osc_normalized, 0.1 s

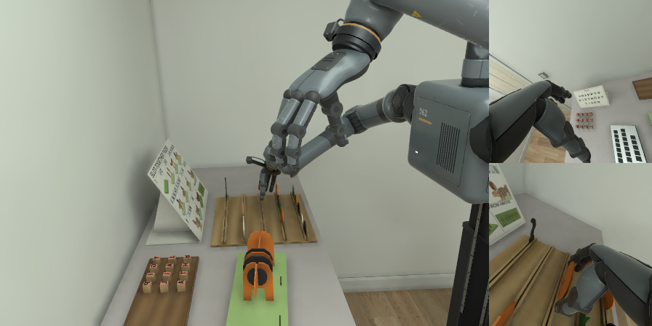R 494 -495 90, 21 -3 -98, -20 -98 -2, 71, tips 16 2 123, 28 91 124, 6 89 124, -16 83 121. L 540 332 533, 0 0 -100, -91 -42 0, 96, tips 17 13 122, 29 -106 123, 6 -107 125, -18 -107 121. Base. Camera 686 844 701, -9 -94 -34, -99 11 -4

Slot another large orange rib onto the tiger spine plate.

[0.013, 0.027, 0.137, 0.002, 0.005, 0.071, -0.17, 0.000, 0.000, 0.000, 0.000, 0.000, 0.000, 0.000, 0.000, 0.000, 0.000, 0.000, 0.000, 0.000, 0.000, 0.000, 0.000, 0.000, 0.000, -1.00, 0.000, 0.000, 0.000, 0.000, 0.000, 0.000, 0.000, 0.000, 0.000, 0.000, 0.000, 0.000, 0.000, 0.000, 0.000]
